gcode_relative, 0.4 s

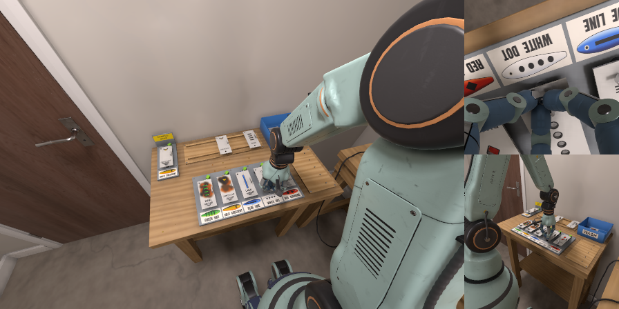R 329 -45 35, 0 0 -100, 77 64 0, 4, tips 0 -13 146, 10 4 145, -5 2 144. Base. Head -16 50. Camera 49 188 621, 62 -18 -77, -28 -96 0

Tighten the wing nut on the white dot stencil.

G91 G1 X1.3 Y-1.4 Z1.9 A0.0 B-0.2 C-0.4 S0.0
M100 (middle) -1.3 -0.1 0.9
